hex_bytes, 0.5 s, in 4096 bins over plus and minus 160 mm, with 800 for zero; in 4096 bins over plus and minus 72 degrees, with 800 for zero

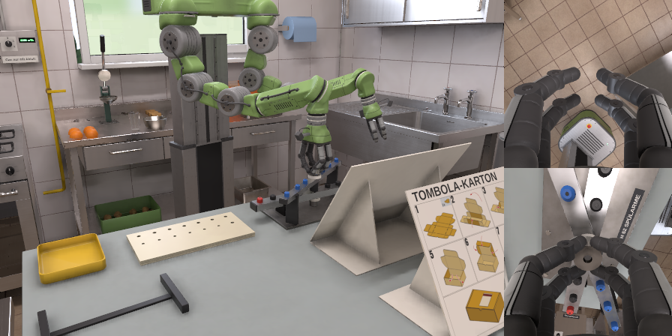R 198 419 1277, 0 100 0, -67 0 74, 3, tips 20 -8 144, 18 10 145, -18 9 145, -18 -10 145. L 531 418 1701, 33 94 -4, -8 -1 -100, 18, tips 18 17 146, 18 -17 147, -18 -17 147, -18 17 147. Base. Camera 554, 0 31 95, 100 1 0

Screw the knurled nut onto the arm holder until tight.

7FB8038067FE804E31F558007B082A80087C83E80088883D80078883B800800800800800800DBF800800800800800800800800800800800800800800800
